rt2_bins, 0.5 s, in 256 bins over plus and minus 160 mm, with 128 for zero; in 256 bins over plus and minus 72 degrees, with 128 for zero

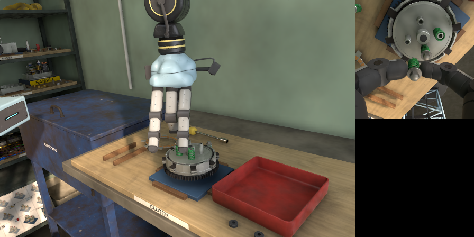R 675 16 139, 1 -1 -100, -13 -99 1, 13, tips 0 -20 158, 30 111 167, 0 15 160, -30 115 166. Camera 723 -590 371, -7 94 -32, 100 5 -7

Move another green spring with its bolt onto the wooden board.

0 72 143 75 126 128 93 255 128 128 128 128 128 128 128 128 128 128 128 128
